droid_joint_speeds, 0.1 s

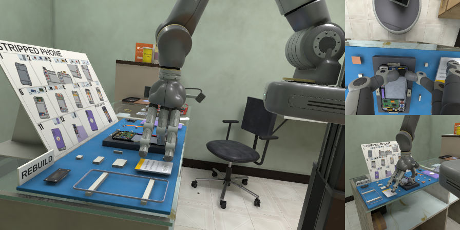R joints -17 30 13 129 -23 27 -68, 414 202 36, 0 0 -100, -26 96 0, 12, tips 0 -20 158, 30 114 166, 0 16 160, -30 120 161. Torso joints 905. Base. Camera 192 749 240, 34 -92 -21, -93 -37 10

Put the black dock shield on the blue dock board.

[0.00, 0.00, 0.00, 0.00, 0.00, 0.00, 0.00, 0.88, 0.000, -0.011, 0.006, 0.000, 0.000, 0.000, 0.000, 0.000, 0.000, 0.000, 0.000, 0.000, 0.000, 0.000, 0.000, 0.00]
